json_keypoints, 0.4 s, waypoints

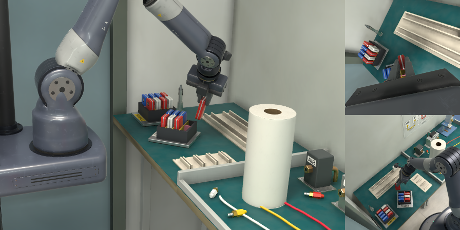R 521 85 125, 21 54 -81, 73 -64 -23, 15. Base. Camera -234 -1405 677, 38 86 -34, 92 -39 3
{"arm": {"points": [495.3, 20.6, 222.6, 508.4, 96.6, 129.1, 533.8, 74.3, 121.0]}, "base": [0.0, 0.0, 0.000]}

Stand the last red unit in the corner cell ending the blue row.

{"arm": {"points": [466.2, 15.7, 222.2, 481.0, 90.6, 128.3, 503.1, 70.1, 120.6]}, "base": [-0.1, 0.0, 0.000]}
